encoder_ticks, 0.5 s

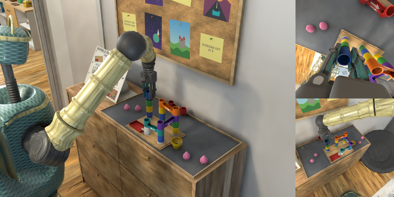R joints 139 14 36 96 -38 -60 35, 767 -52 185, -1 0 -100, 14 -99 0, 32. Torso joints 670. Base. Camera -244 -1204 1026, 57 66 -49, 75 -67 -3
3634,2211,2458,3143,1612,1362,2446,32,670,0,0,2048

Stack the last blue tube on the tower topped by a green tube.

3622,2212,2458,3149,1599,1374,2456,0,670,0,0,2048
